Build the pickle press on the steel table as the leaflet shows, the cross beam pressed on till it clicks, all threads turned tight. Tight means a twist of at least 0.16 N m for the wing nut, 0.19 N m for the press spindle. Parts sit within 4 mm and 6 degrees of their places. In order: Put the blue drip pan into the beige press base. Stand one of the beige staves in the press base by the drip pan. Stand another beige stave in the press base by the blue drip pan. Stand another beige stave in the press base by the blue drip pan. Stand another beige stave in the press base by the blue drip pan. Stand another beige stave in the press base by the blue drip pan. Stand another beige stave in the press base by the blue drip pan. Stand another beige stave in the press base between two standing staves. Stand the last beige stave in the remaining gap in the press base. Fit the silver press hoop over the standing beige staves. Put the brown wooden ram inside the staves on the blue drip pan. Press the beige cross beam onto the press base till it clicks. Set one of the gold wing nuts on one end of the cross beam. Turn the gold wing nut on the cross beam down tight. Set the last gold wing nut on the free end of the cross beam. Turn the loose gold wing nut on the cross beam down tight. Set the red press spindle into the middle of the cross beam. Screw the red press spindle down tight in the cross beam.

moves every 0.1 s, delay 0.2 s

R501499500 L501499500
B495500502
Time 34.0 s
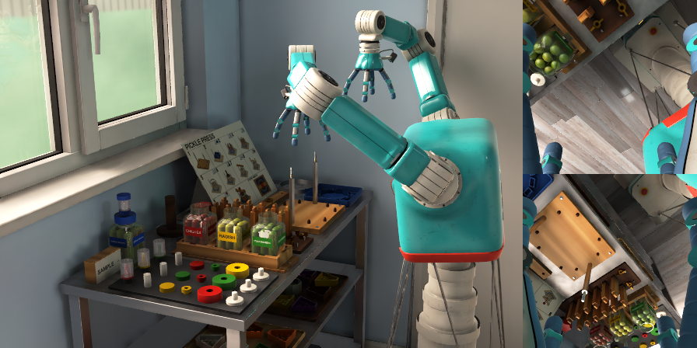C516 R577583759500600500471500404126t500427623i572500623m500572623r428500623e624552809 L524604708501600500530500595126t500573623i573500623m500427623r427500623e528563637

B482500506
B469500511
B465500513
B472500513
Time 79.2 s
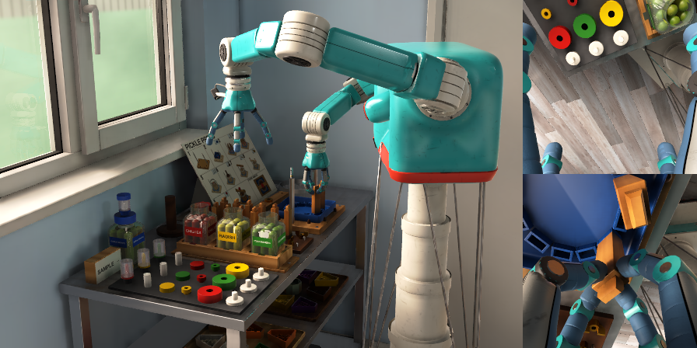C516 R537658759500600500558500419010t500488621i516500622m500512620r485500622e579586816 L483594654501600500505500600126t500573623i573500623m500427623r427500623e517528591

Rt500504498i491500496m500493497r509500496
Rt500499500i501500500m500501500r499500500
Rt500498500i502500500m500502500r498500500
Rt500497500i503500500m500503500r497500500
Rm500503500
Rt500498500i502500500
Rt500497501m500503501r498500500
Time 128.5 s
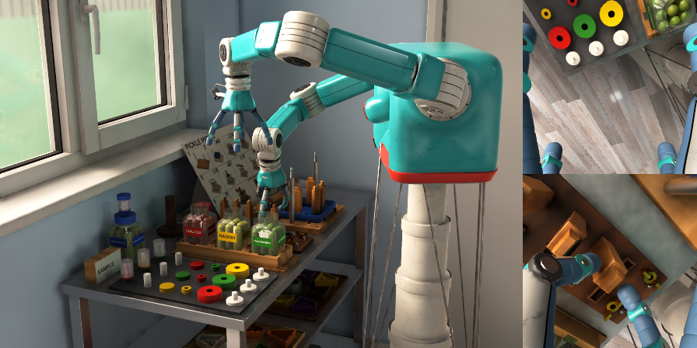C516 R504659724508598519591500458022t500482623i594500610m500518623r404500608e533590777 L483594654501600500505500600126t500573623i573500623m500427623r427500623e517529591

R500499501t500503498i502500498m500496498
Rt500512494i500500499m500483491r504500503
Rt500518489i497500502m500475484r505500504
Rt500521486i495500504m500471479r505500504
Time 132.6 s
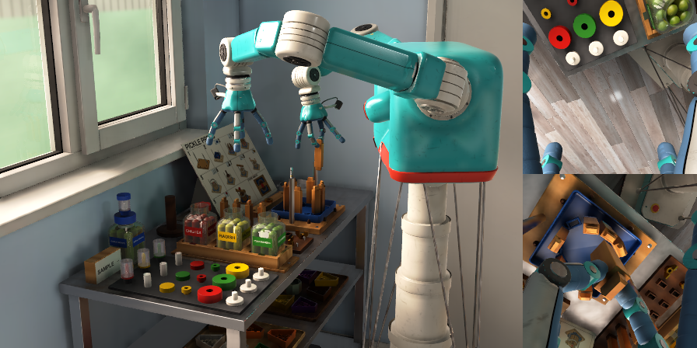C516 R542625774516598488438500421010t500489622i583500619m500512621r425500622e587545821 L483594654501600500505500600126t500573623i573500623m500427623r427500623e517528591

R503536514500510500500
R502534503
R501532499
R501527500
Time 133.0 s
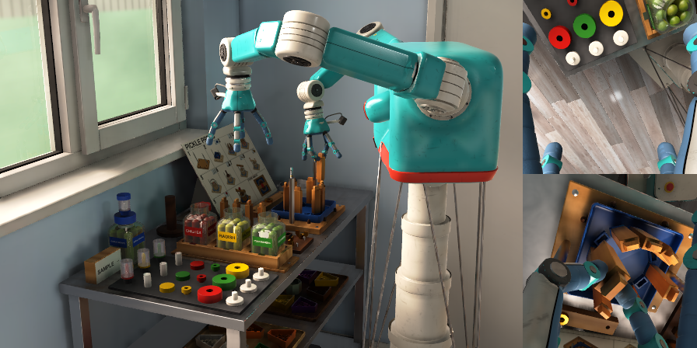C516 R543640782514598484424500435010t500489622i583500619m500512621r425500622e589550821 L483594654501600500505500600126t500573623i573500623m500427623r427500623e517528591

R500519500
R501511499
hold
R501500500
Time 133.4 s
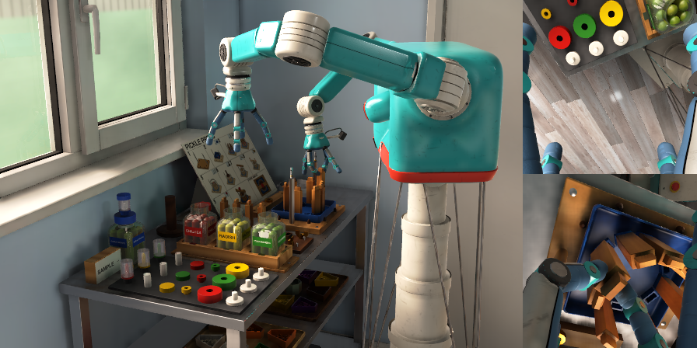C516 R543650782514598485425500434010t500489622i583500619m500512621r425500622e586556822 L483594654501600500505500600126t500573623i573500623m500427623r427500623e517528591

hold
hold
R496501497499505501500
R493504495499509501500
R495507496499506500500
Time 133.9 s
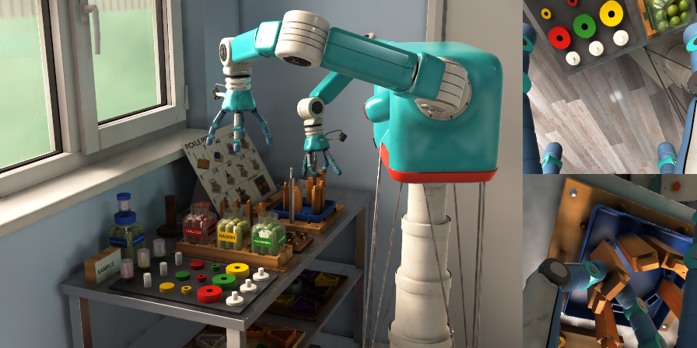C516 R542651781513598484423500437010t500489622i583500619m500512621r425500622e586557822 L483594654501600500505500600126t500573623i573500623m500427623r427500623e517528591

R499509499
R501511499
R501511500
R500506500
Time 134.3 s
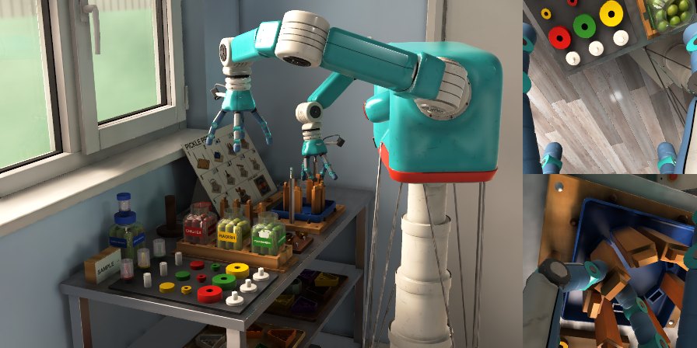C516 R541655780512598482419499441010t500489622i583500619m500512621r425500622e584561821 L483594654501600500505500600126t500573623i573500623m500427623r427500623e517528591

R500501500
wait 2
Rt500512493i501500499m500483490
Rt500504498m500494497
Rt500499500i501500500m500501500
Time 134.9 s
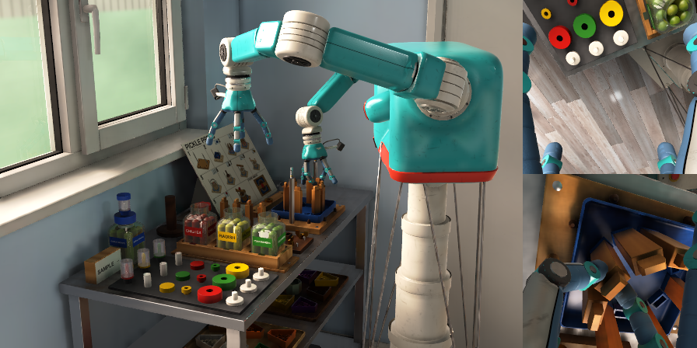C516 R540657780512598482419499441011t500488622i581500620m500513622r425500622e584562821 L483594654501600500505500600126t500573623i573500623m500427623r427500623e517528591

Rt500498500m500502500
Rt500497500m500502500
hold
hold
Rt500498500i506500496m500502500r491500495
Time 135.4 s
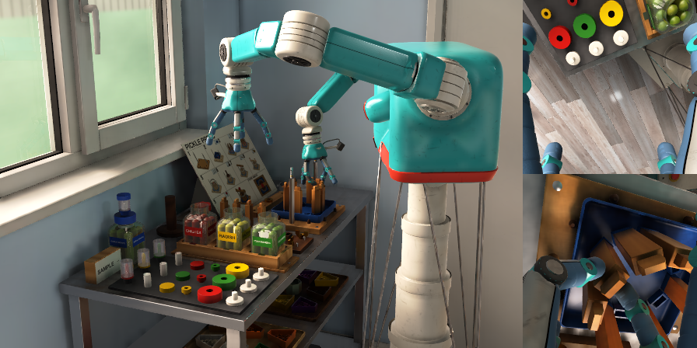C516 R540657780512598482419499441016t500485622i583500619m500515622r425500622e584562821 L483594654501600500505500600126t500573623i573500623m500427623r427500623e517528591

R501498500t500498501i509500494m500502501r488500494
R501493500t500498501i510500492m500503501r488500493
R501487500i508500494r489500492
R500481499t500499500i506500495r490500493
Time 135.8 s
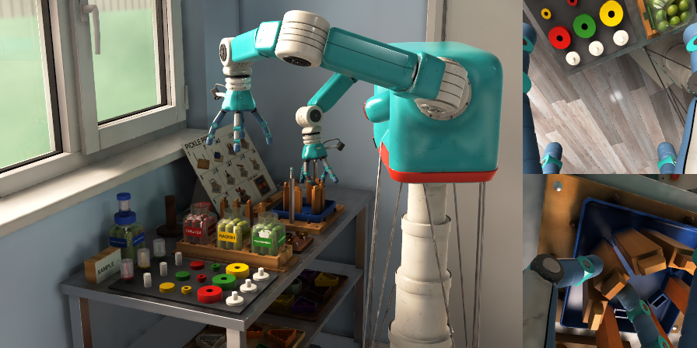C516 R541656780512598482419499441021t500483623i590500614m500517623r414500617e584561821 L483594654501600500505500600126t500573623i573500623m500427623r427500623e517528591

R498478498500498500500t500499500
R486482493501487501500r496500497
R472488487502476502500
R464494482502469502500i501500499r499500499
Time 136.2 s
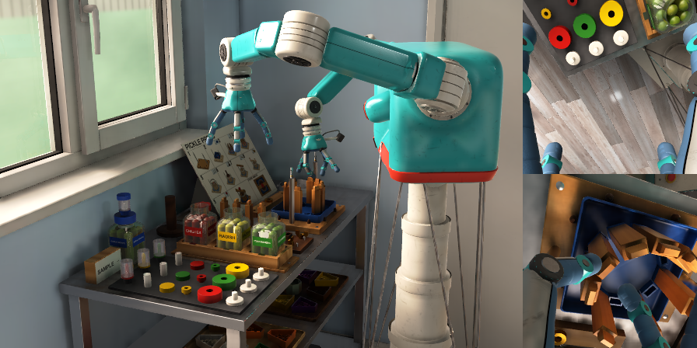C516 R538648779513598484425499434023t500482623i595500609m500518623r405500609e584558821 L483594654501600500505500600126t500573623i573500623m500427623r427500623e517528591

R464498479502465502500
R466499476502464503500e460519484
R468499475502465504500
R470500473501465504500
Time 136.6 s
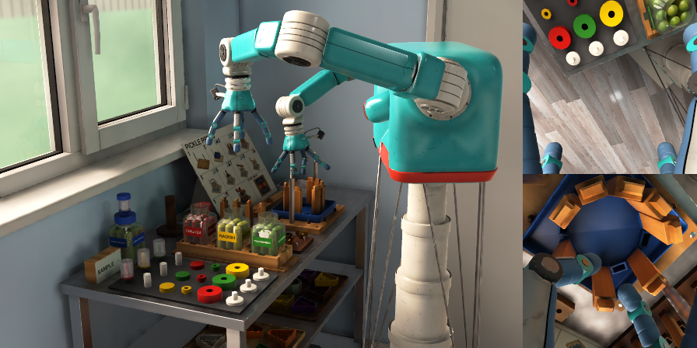C516 R523647770515599494466499406023t500482623i595500609m500518623r404500609e568568816 L483594654501600500505500600126t500573623i573500623m500427623r427500623e517528591

R472501472500465504500
R474501471500465504500
R476501468500465504500
R479501467499466503500
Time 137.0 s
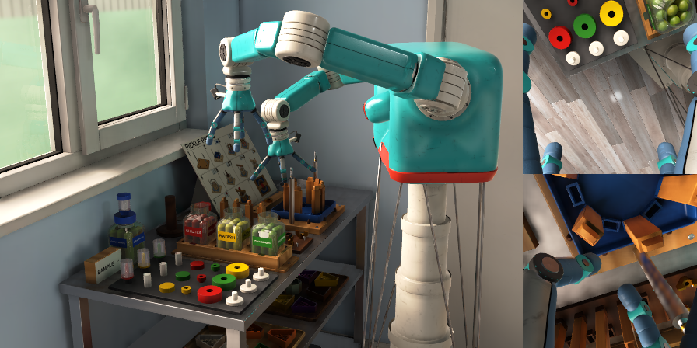C516 R509648758510600501519500402023t500482623i595500610m500518623r404500608e553574807 L483594654501600500505500600126t500573623i573500623m500427623r427500623e517528591

R480501465498465503500
R482501464498465503500
R485500464498466503500
R488500466497469503500
